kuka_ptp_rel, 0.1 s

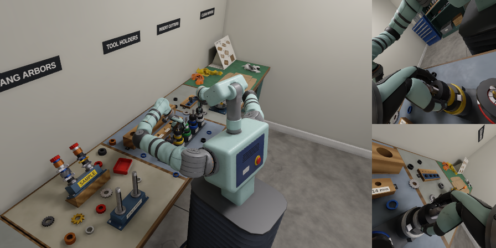R joints 69 75 -52 107 94 -120 139, 552 -363 130, 0 1 -100, 59 -80 -1, 42, tips 12 12 105, 20 67 105, 5 66 105. L joints 90 27 -61 77 137 -91 -29, 472 -73 130, -1 0 -100, 51 86 0, 43, tips 13 -12 104, 20 -67 105, 5 -67 105. Torso joints 189. Base. Camera -392 842 1002, 55 -63 -55, -72 -69 6

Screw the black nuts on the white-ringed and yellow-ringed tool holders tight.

R: PTP_REL {A1 1.13, A2 -0.29, A3 -1.29, A4 -0.39, A5 1.78, A6 -2.04, A7 3.55}
R: GRIP(27.0)
L: PTP_REL {A1 1.80, A2 -3.77, A3 -0.28, A4 -6.83, A5 6.58, A6 -9.92, A7 -6.54}
L: GRIP(27.8)
